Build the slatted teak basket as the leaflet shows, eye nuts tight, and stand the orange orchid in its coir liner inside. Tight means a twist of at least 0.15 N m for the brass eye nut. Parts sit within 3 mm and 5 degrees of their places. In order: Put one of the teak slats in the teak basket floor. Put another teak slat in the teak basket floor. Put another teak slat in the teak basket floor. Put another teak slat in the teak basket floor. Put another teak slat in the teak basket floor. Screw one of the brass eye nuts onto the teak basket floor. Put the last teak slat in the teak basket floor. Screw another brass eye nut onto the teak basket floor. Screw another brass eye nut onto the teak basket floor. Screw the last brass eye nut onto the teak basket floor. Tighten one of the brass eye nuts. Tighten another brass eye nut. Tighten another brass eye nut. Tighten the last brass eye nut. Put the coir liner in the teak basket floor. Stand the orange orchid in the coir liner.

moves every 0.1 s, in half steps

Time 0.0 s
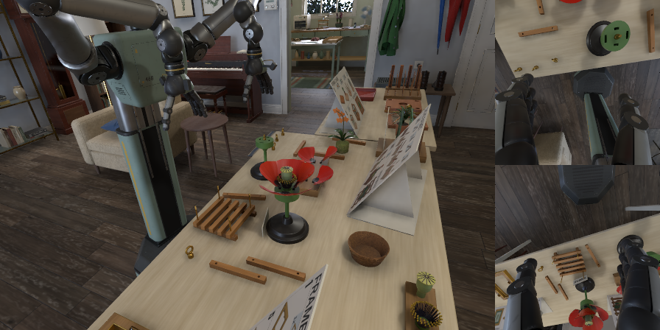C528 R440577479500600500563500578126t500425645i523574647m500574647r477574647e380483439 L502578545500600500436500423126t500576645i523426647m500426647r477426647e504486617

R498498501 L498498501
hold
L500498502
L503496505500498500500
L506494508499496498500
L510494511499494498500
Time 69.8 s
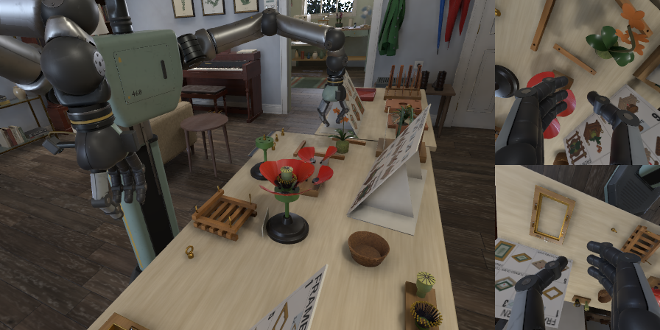C528 R437572353500600499502501600030t500475645i523523647m500523647r477523647e365490373 L578606530499600500600501501030t500525645i523477647m500477647r477477647e519513570

hold
hold
hold
R498500501
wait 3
B499504497
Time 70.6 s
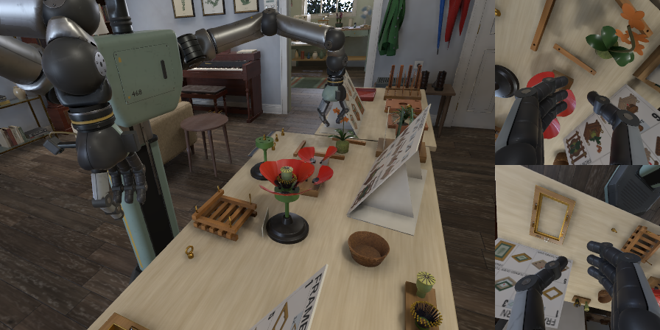C528 R437573353500600498501502600030t500475645i523523647m500523647r477523647e365490373 L578606530499600500600501501030t500525645i523477647m500477647r477477647e519513570

B495514489
B490528478
R500494510 B486542467
L501502513498500500500 B484551461
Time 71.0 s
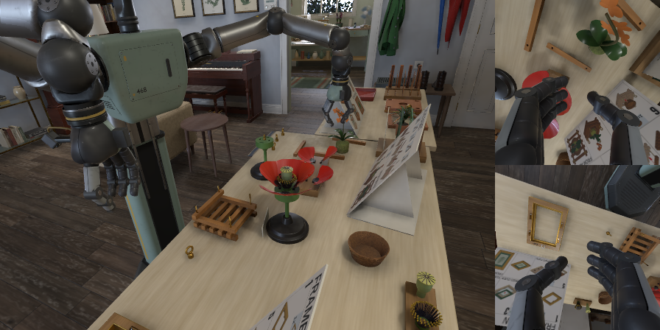C528 R431573360500600499507501600030t500475645i523523647m500523647r477523647e360490386 L582606528500600500600500495030t500525645i523477647m500477647r477477647e526513573

B483555459
B484550462
B487542467
B491531475
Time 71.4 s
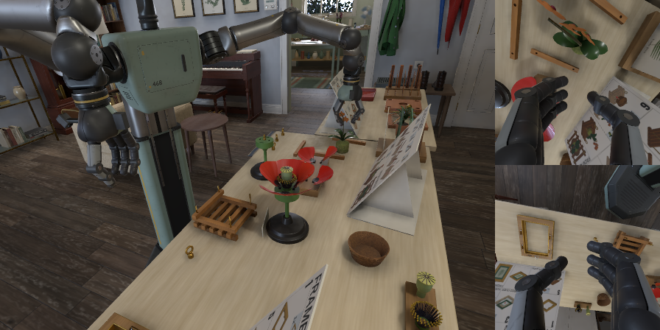C528 R423572381499600498520502598030t500475645i523523647m500523647r477523647e356490411 L593606529499600499598500482030t500525645i523477647m500477647r477477647e541513577

B495516486
hold
hold
hold
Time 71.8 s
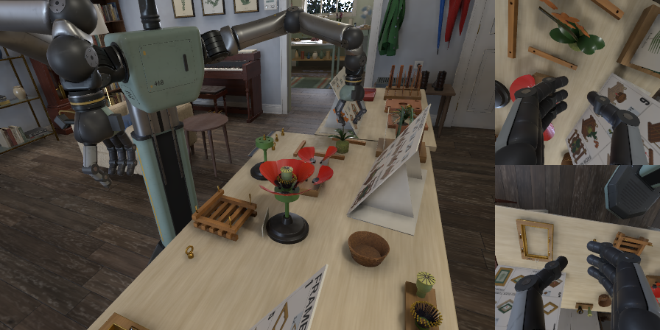C528 R420573381500600499521501598030t500475645i523523647m500523647r477523647e354490416 L594606526500600500598500481030t500525645i523477647m500477647r477477647e544513577

hold
hold
hold
hold
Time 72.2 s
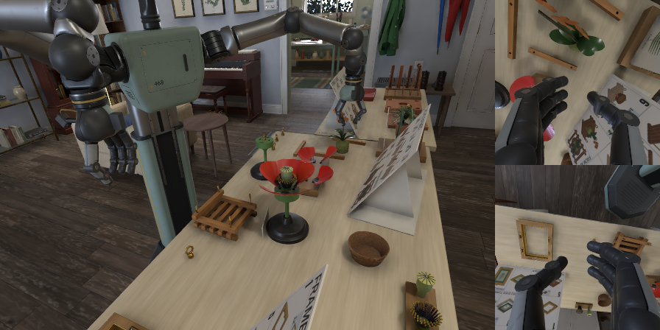C528 R421572382500600498521502598030t500475645i523523647m500523647r477523647e354490416 L594606527500600500598500481030t500525645i523477647m500477647r477477647e544513578

hold
L498494501
L503486507500494500500
L509472512500484500500
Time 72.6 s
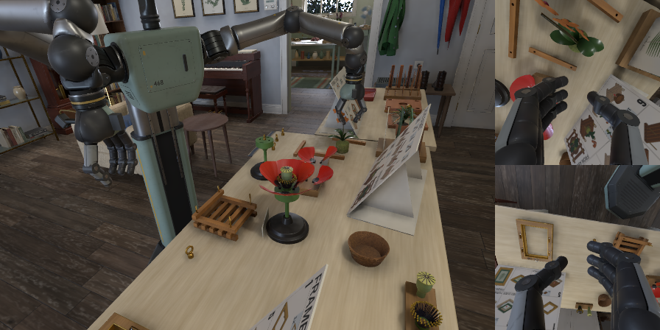C528 R421573382500600499521501598030t500475645i523523647m500523647r477523647e354490416 L595604528499600500599500484030t500525645i523477647m500477647r477477647e544513578

L523448524500470500500
L536430539500458500500
R498498501 L547438561500450500500
L556458577500446500500
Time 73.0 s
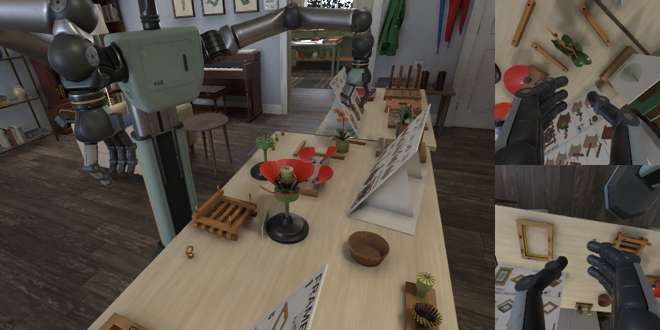C528 R421573382500600499521501598030t500475645i523523647m500523647r477523647e354490416 L604592538499600499599501517030t500525645i523477647m500477647r477477647e543510578

L558490592502446500500
L556518595502448500500
L542548592500450498500
L524572580500452498500
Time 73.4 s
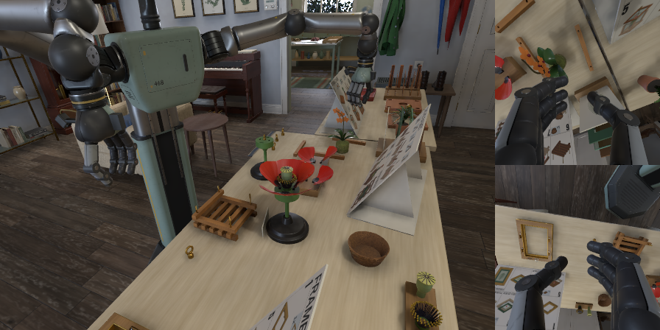C528 R421573382500600499521501598030t500475645i523523647m500523647r477523647e354490416 L615599558499600499585502553030t500525645i523477647m500477647r477477647e544516577

L507592567500452498500
L494602550500456498500
L487604538500462498500
L485600527500468498500
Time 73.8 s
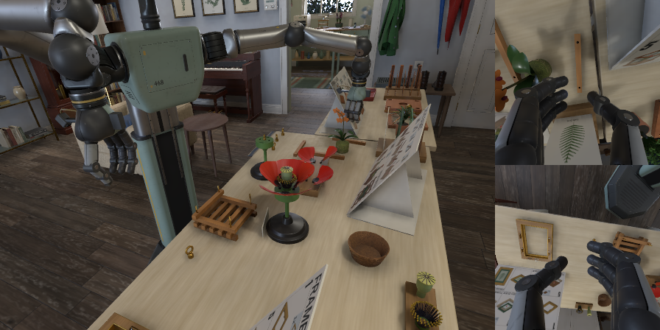C528 R421572382500600498521502598030t500475645i523523647m500523647r477523647e354490416 L614619567499600499566501575030t500525645i523477647m500477647r477477647e545527584

L488586518500478500500
L491568510500486500500
L493548504
L496528501
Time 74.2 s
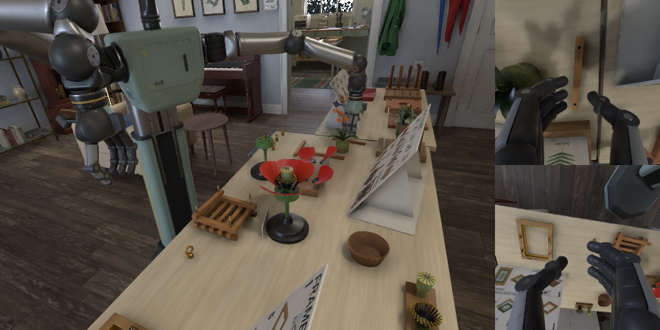C528 R421573382500600499521502598030t500475645i523523647m500523647r477523647e354490416 L613635570499600499557501582030t500525645i523477647m500477647r477477647e545535584

L496510501
hold
hold
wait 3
L498496500
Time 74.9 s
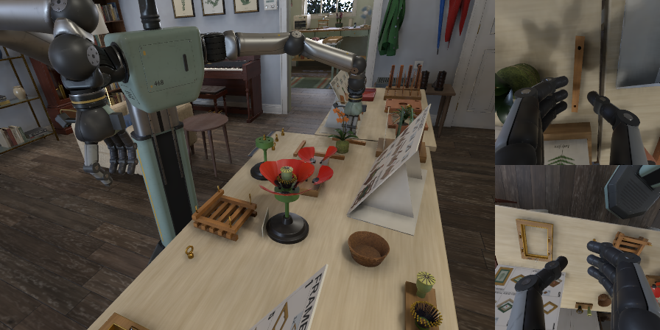C528 R421573382500600499521502598030t500475645i523523647m500523647r477523647e354490416 L613636570499600499557501582030t500525645i523477647m500477647r477477647e545536584

hold
L498496501
hold
hold
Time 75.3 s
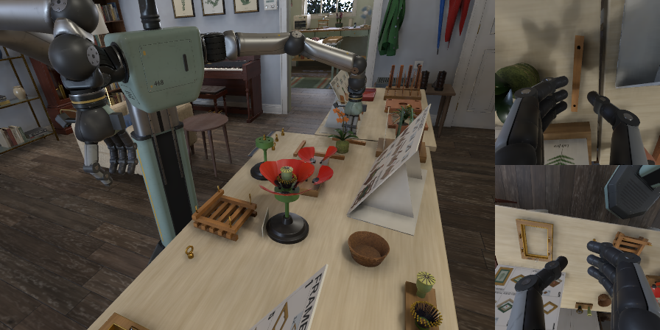C528 R421573382500600499521502598030t500475645i523523647m500523647r477523647e354490416 L613636570499600499557501582030t500525645i523477647m500477647r477477647e545536583

hold
L496504501
L493512503
L490526506
L490536508499500498500
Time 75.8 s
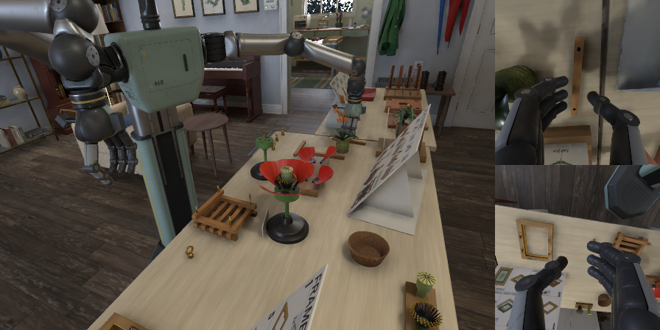C528 R421573382500600499521502598030t500475645i523523647m500523647r477523647e354490416 L613639571499600499557501582030t500525645i523477647m500477647r477477647e545538584

L490536506
L495530505t500498500i500502500m500502500r500502500
L498520501t500495500i500506500m500505500r500506500
L496512501
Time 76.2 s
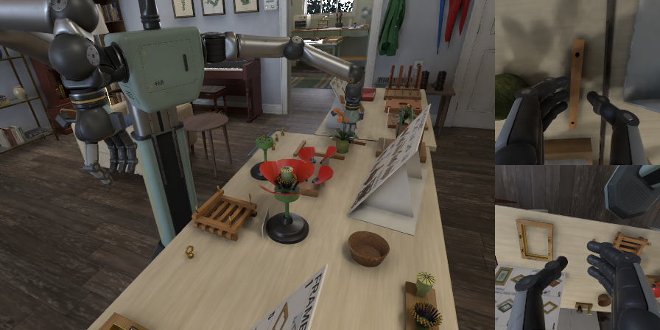C528 R421572382500600498521502598030t500475645i523523647m500523647r477523647e354490416 L612646572500600499557501582027t500523645i523479647m500479647r477478647e545541584

L496504499t500495500i500506500m500505500r500506500
Lt500495500i500506500m500505500r500506500
Lt500495500i500506500m500505500r500506500
Lt500495500i500506500m500505500r500506500
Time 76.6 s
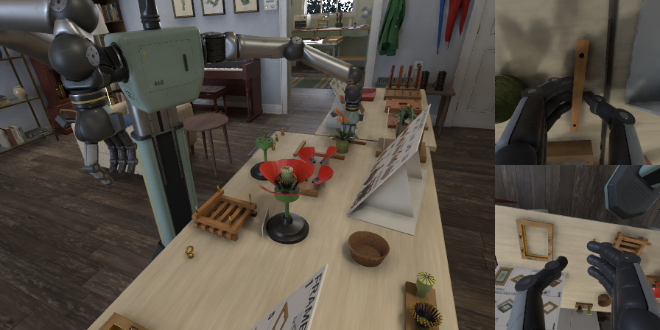C528 R421572382500600498521502598030t500475645i523523647m500523647r477523647e354490416 L612647571500600499557501582016t500518645i523485647m500484647r477485647e544542584

Lt500495500i500506500m500505500r500506500
Lt500501500i500501500m500505500r500501500
Lt500499499i500502499m500501499r500502499
Lt500493497i500505498m500503498r500505498
Lt500486495i500507497m500505498r500507497
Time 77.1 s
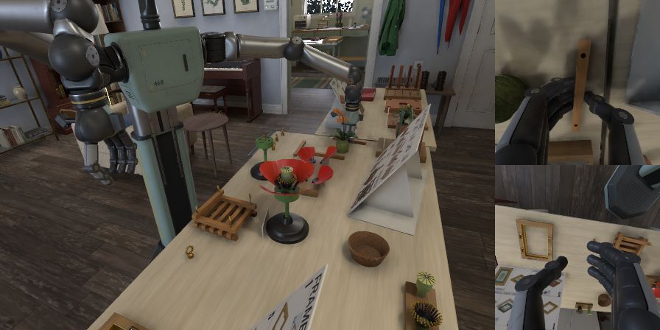C528 R421573382500600499521502598030t500475645i523523647m500523647r477523647e354490416 L612647571500600499557501582013t500518645i523488647m500488647r477488647e544542584

Lt500483493i500509497m500507498r500509497
Lm500507498
Lm500507497
L498496500
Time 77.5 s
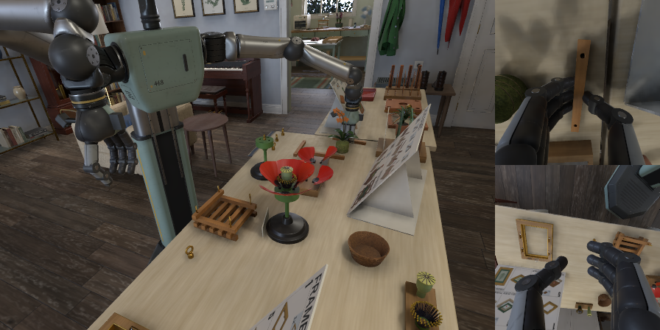C528 R421573382500600499521502598030t500475645i523523647m500523647r477523647e354490416 L612647571500600499557501582010t500516645i523488647m500488647r477488647e544542584

L498482500i500509496r500509496
L496462499
L497430497500502500500
L497400495500506500500
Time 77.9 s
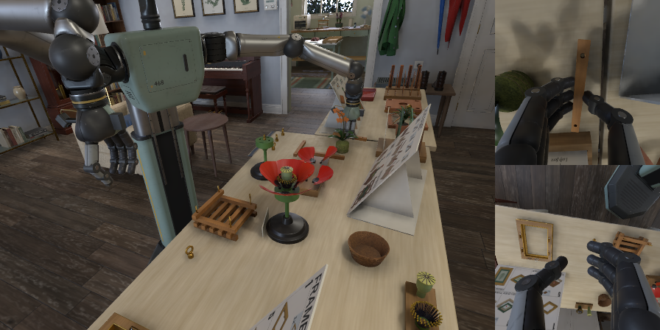C528 R421572382499600498521502598030t500475645i523523647m500523647r477523647e354490416 L612639571500600499557501582010t500516645i523488647m500488646r477488647e544537587

L495384488500510500500
L494378482500514500500
L492376473500518502500
L490380465501520502500
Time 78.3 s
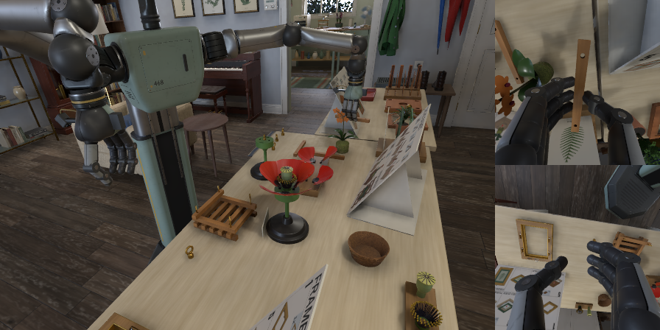C528 R421572382500600498521502598030t500475645i523523647m500523647r477523647e354490416 L611615568500600498565502576010t500516645i523488647m500488646r477488647e543527591

L486386445502522500500e501436469
L480400429500522500500e499426463
L465420416500522502500e493434468
L446446409500522502500e493450478
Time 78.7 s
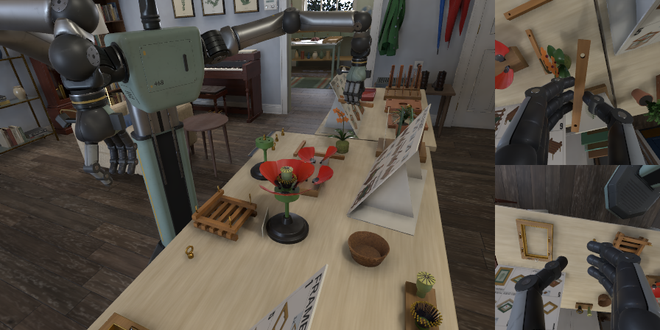C528 R421573382499600499521502598030t500475645i523523647m500523647r477523647e354490416 L607593553499600498577502564010t500516645i523488647m500488646r477488647e542513587

L427472409500520502500e493470494
L411490415500520500500e495484505
L403504424500520500500
L399510423500520502500
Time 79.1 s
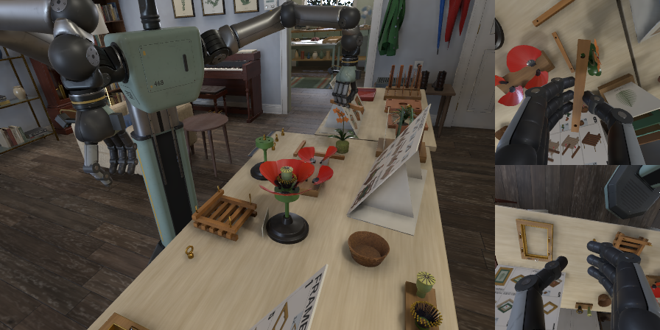C528 R421573382500600499521502598030t500475645i523523647m500523647r477523647e354490416 L592590537499600499585501553010t500516645i523488647m500488646r477488647e541509588

L401516425500520502500
L401520425498520501500
L401520425498522501500e505494470
L402518429500522502500e506488458
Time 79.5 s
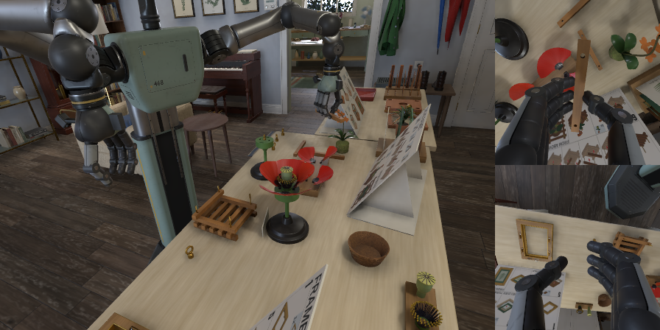C528 R421573382500600499521502598030t500475645i523523647m500523647r477523647e355490416 L568595518499600499593501537010t500516645i523488647m500488646r477488647e541508585

L398518427500524502500e506488448
L397518424497524503500e506492440
L400514427497524503500e503490435
L400512427500526502500
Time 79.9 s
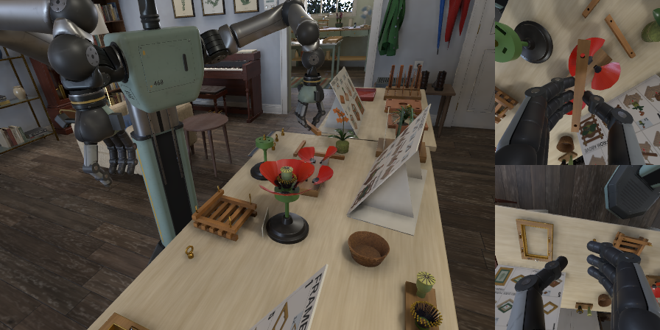C528 R421573382500600499521502598030t500475645i523523647m500523647r477523647e354490416 L547598502498600499598502520010t500516645i523488647m500488646r477488647e542506573

L399512425500528502500
L401510425498526501500
L401508425498526501500e484488404
L401506425500528502500
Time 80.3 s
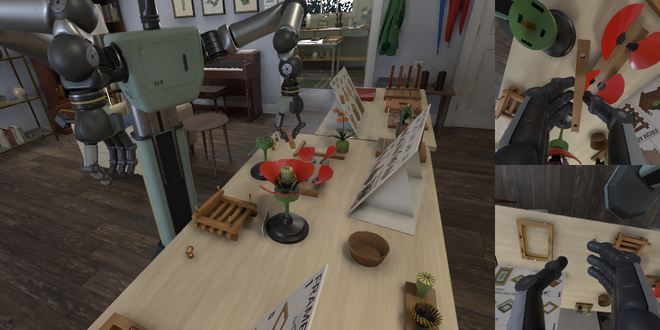C528 R421573381500600499521502598030t500475645i523523647m500523647r477523647e354490416 L525601486498600500600502500010t500516645i523488647m500488646r477488647e541504554

L398504427500528502500
L398506428500526502500
L398506427498526501500e458498400
L403508426498526501500
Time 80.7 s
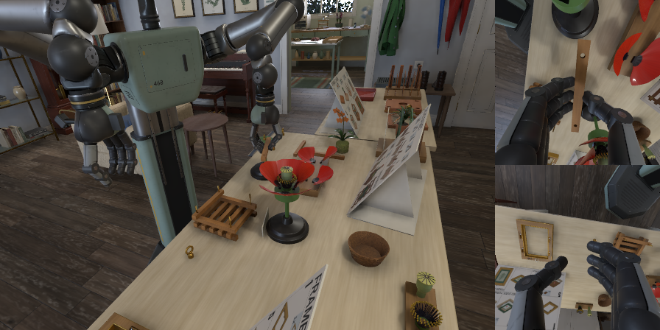C528 R421573381500600499521502598030t500475645i523523647m500523647r477523647e354490416 L506602471497600501598503482010t500516645i523488647m500488646r477488647e533503532

L407510423500524502500
L412514420500522502500
L420518413498520500500e426516404
L432524406498520500500e419518409
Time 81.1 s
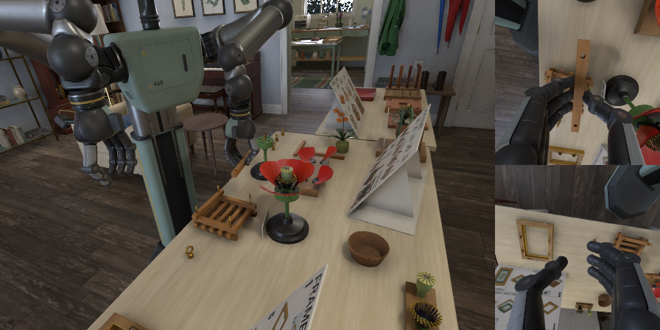C528 R421573381500600499521501598030t500475645i523523647m500523647r477523647e354490416 L484606451496600501593504463010t500516645i523488647m500488646r477488647e519505510

L461534402500520502500
L492542406500518502500
L511552427498512501500
L519554455498506500500
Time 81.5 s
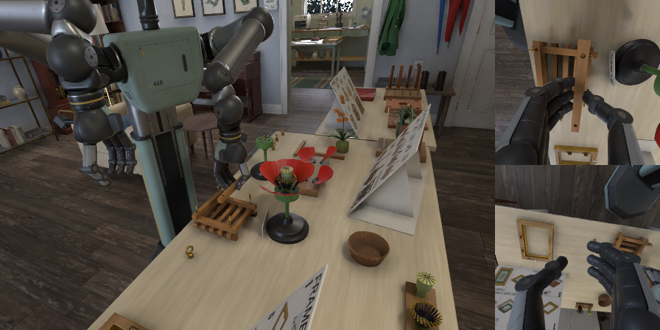C528 R420573381500600499521501598030t500475645i523523647m500523647r477523647e354490416 L479615431495600503588505452010t500516645i523488647m500488646r477488647e504513495

L516544483
L506528499
L501514504
L501504502498500500500
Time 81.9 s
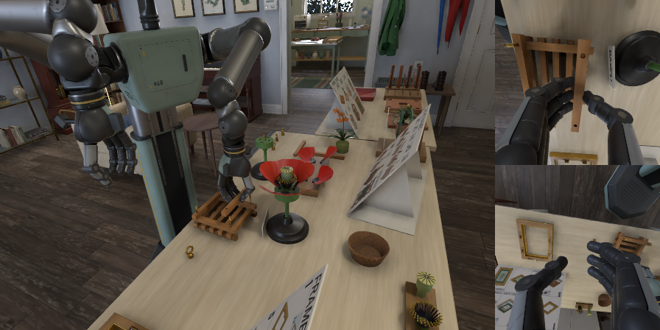C528 R421573381500600499521501598030t500475645i523523647m500523647r477523647e354490416 L481622428496600502587505451010t500516645i523488647m500488646r477488647e502518493

L501498502
L501498502498500500500
hold
hold
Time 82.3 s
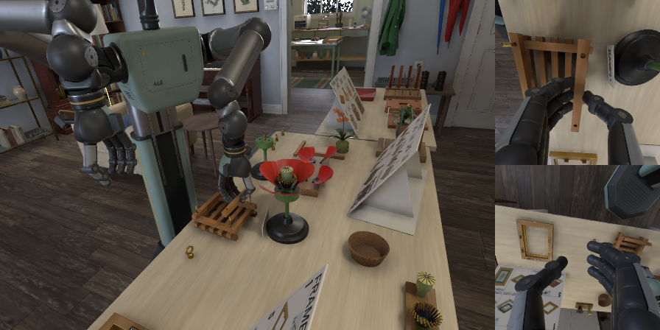C528 R421573381500600499521501598030t500475645i523523647m500523647r477523647e354490416 L481623428496600501587504451010t500516645i523488647m500488646r477488647e502518493

hold
L499498504
L501498506
L503500507
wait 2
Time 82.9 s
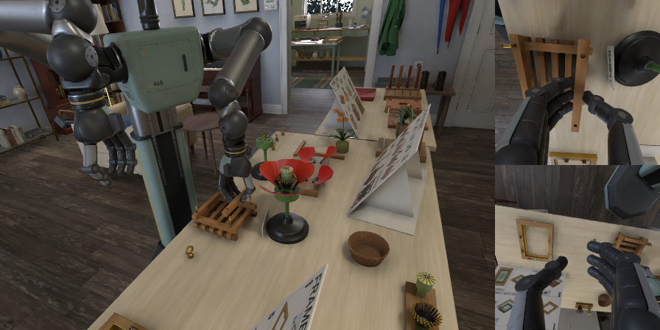C528 R421573381500600499521501598030t500475645i523523647m500523647r477523647e354490416 L482623428496600501587504451010t500516645i523488647m500488646r477488647e503518493

hold
L503508503
L505516503502498500500
L505512503
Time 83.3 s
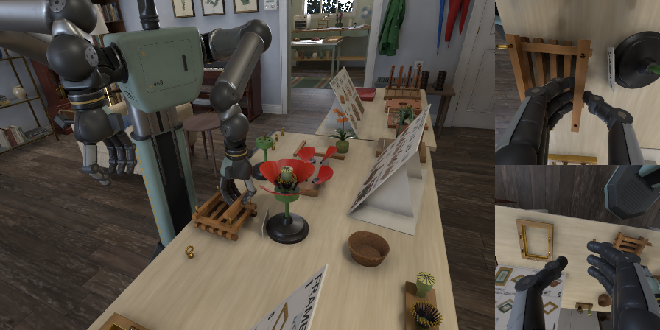C528 R420573381500600499521501598030t500475645i523523647m500523647r477523647e354490416 L482625428496600502587505451010t500516645i523488647m500488646r477488647e502520493

L503504503
L499504504
L499506504
L499506504
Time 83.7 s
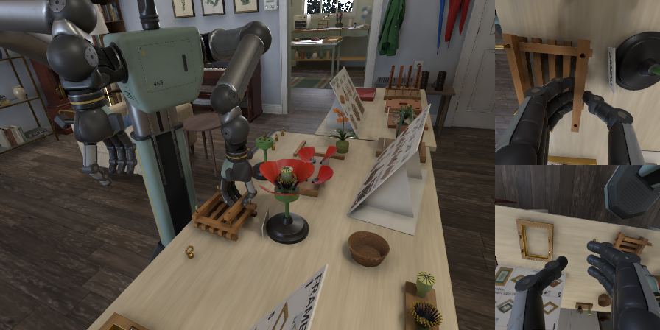C528 R420573381500600499521501598030t500475645i523523647m500523647r477523647e354490416 L483627428496600502588505452010t500516645i523488647m500488646r477488647e502521492

L501506502
hold
L499500504
hold
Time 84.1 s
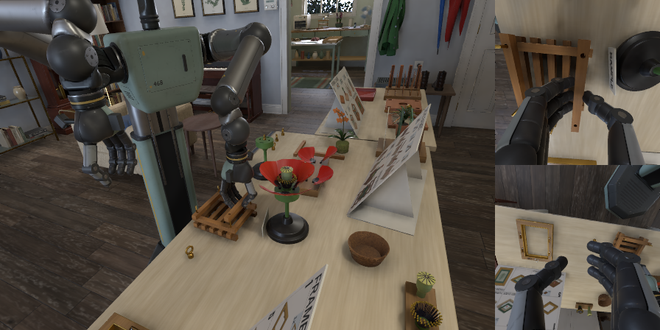C528 R421573381500600499521501598030t500475645i523523647m500523647r477523647e354490416 L482627428496600502587505452010t500516645i523488647m500488646r477488647e502522492

hold
L501502502
L501506502
L499514504
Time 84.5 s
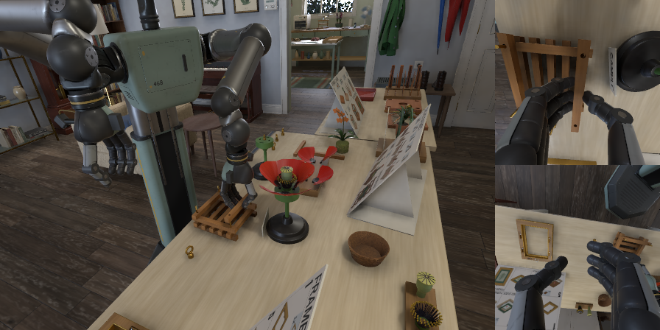C528 R420573381500600499521501598030t500475645i523523647m500523647r477523647e354490416 L483629428496600502587505452010t500516645i523488647m500488646r477488647e502522492

L499520504
L499524504
L501522502
L500520502
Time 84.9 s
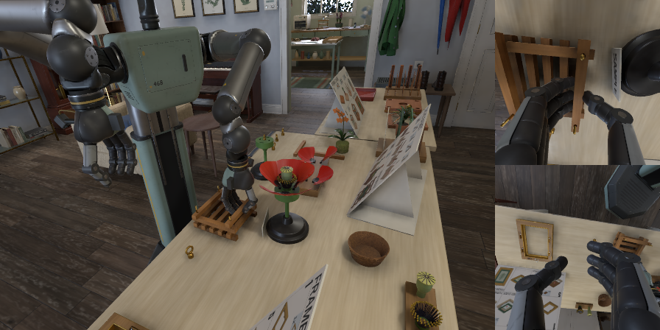C528 R421573381500600499521501598030t500475645i523523647m500523647r477523647e354490416 L483634428496600502588505452010t500516645i523488647m500488646r477488647e502526491

L499516504
L501510504
L501506504
hold
hold
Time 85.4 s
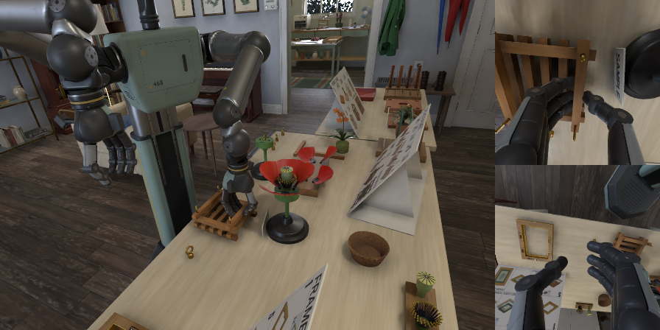C528 R420573381500600499521501598030t500475645i523523647m500523647r477523647e354490416 L482636428496600502588505452010t500516645i523488647m500488646r477488647e501528491

L501500502t500489496i500507498m500506498r500507498
L503500503t500496498i500502499m500502499r500502499
Lt500501500i500499500m500499500r500499500
L501500502
Lt500501500m500499500r500499500
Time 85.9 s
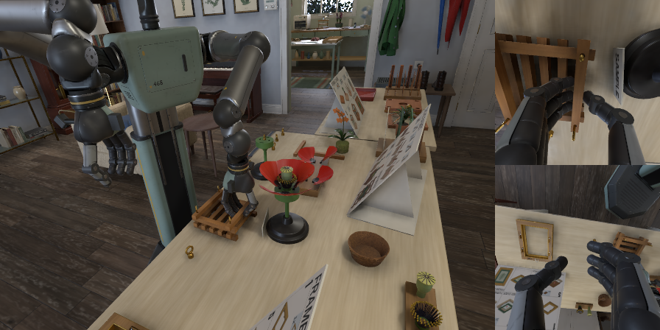C528 R420573381500600499521501598030t500475645i523523647m500523647r477523647e354490416 L483636428496600502588505452013t500517645i523487647m500486647r477486647e501528491

Lt500501500i500499500
Lt500503500i500497500m500497500r500497500
Lt500508500i500491499m500492500r500492499
Lt500508500i500490499m500491500r500491499
Lt500506500i500493500m500493500
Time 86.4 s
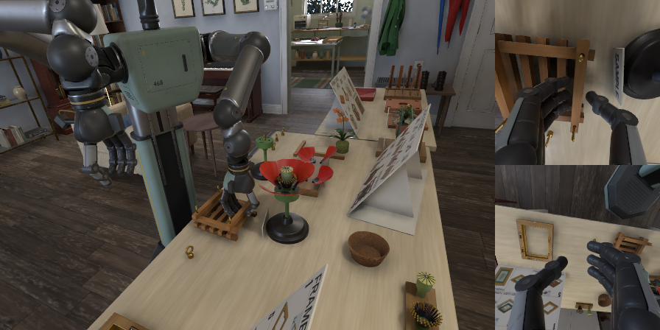C528 R421573381500600499521501598030t500475645i523523647m500523647r477523647e354490416 L483636428496600502588505452027t500523645i523479646m500479647r477479646e501528491

Lt500502500
L501488504i500499500m500499500r500499500
L501472504
L494452517500496502500e514462511
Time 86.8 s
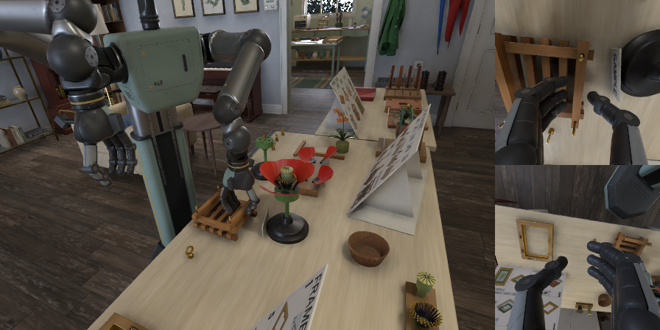C528 R421573381500600499521501598030t500475645i523523647m500523647r477523647e354490416 L483632429496600502588505452030t500525645i523477647m500477647r477477646e502526492

L483436535500492502500i500501500m500501500
L480436567500482502500t500497500i500503500m500503500r500503500
L488448596501472502500t500497499i500502500m500502500r500501500
L518464607501466502500t500499500i500501500m500501500r500499500
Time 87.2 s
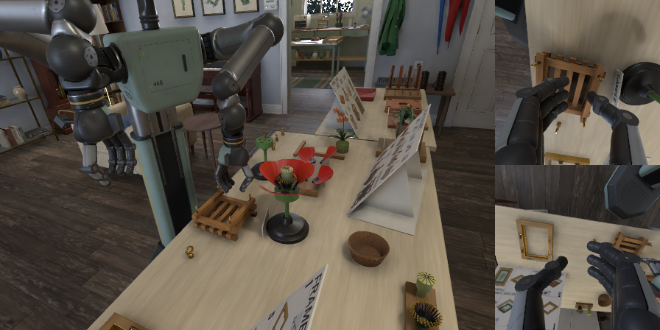C528 R420573381500600499521501598030t500475645i523523647m500523647r477523647e354490416 L480620444494600501594506466026t500523645i523479647m500479647r477478646e513516501

L552478603501464502500t500498500i500501500m500501500r500502500
L576486596503462505500t500496499i500502499m500503499e579492591
L584490588503462505500t500501500i500501500m500501500r500499500
L588490587501464502500t500501500r500499500
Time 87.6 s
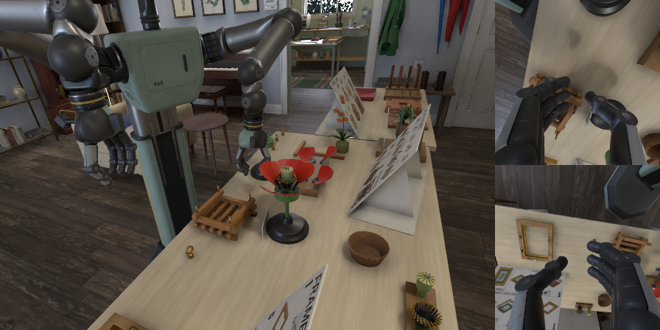C528 R421573381500600499521501598030t500475645i523523647m500523647r477523647e354490416 L496618464492600500599508494023t500521644i523480646m500480646r477479646e530514521

L591492585501464502500t500501500r500501500
L593492586501464504500e548500608
L593492586501464504500
L589494583500466502500
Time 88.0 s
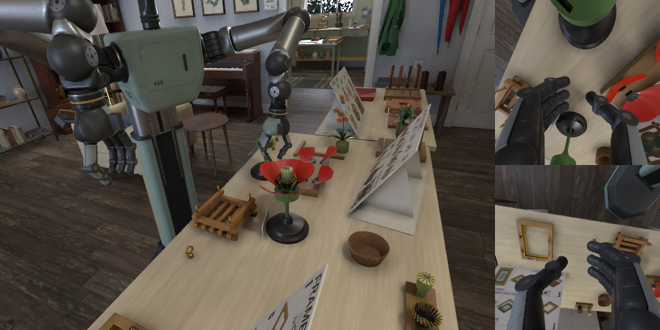C528 R421573381500600499521501598030t500475645i523523647m500523647r477523647e354489416 L516616481489599497597511520025t500522644i523480646m500480647r477480646e542514545

L591498583500464502500
L589498585500464502500
L584502588500464502500e505510602
L579504591500466502500
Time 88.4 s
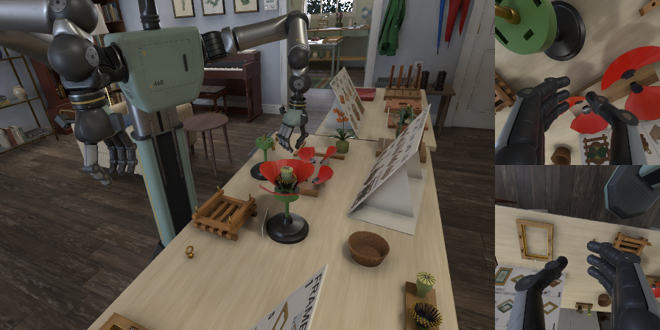C528 R421573382500600499521501598030t500475645i523523647m500523647r477523647e354490416 L535617500488599493588513545025t500522644i523480646m500480647r477480646e545517570

L576504594500466502500
L573508598500464502500
L571510599500464502500
L572510597500464502500
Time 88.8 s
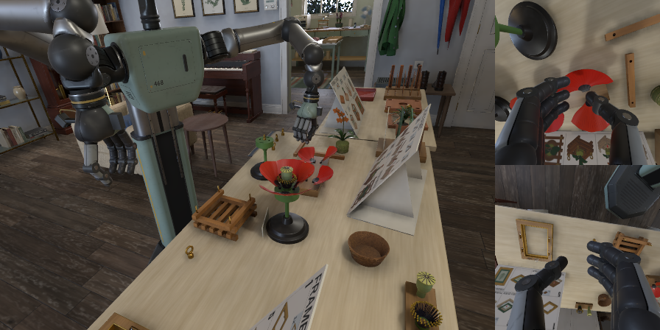C528 R421572382500600499521501598030t500475645i523523647m500523647r477523647e354490416 L551618520488599489572516567025t500522644i523480646m500480647r477480646e542523593

L570514595500462502500
L568528586498464501500
L564542577498466500500
L552554560500474500500
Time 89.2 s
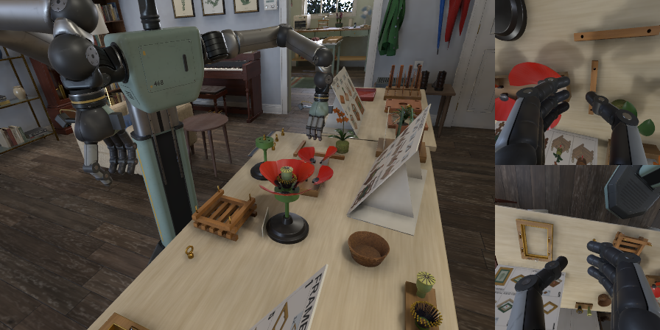C528 R421572382500600499521502598030t500475645i523523647m500523647r477523647e354490416 L566626538490598484552518583024t500522644i523480646m500480647r477480646e537530608

L534560537500484500500
L515548516500492498500
L503532507500496498500
L498516501
